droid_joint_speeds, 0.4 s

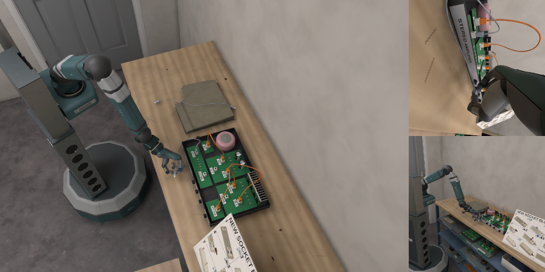R joints 77 51 110 -39 -56, 178 -610 46, -37 -60 -71, 81 -59 7, 2, tips 19 34 107, 18 56 108, 6 45 62. Torso joints 649. Base. Camera -188 -1208 1410, 37 41 -83, 74 -67 0

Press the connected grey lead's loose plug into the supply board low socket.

[0.00, -0.07, 0.00, 0.11, 0.07, 1.00, 0.000, 0.000, 0.000, 0.000, 0.000, 0.000, 0.000, 0.000, 0.000, 0.000, 0.000, 0.000, 0.000]
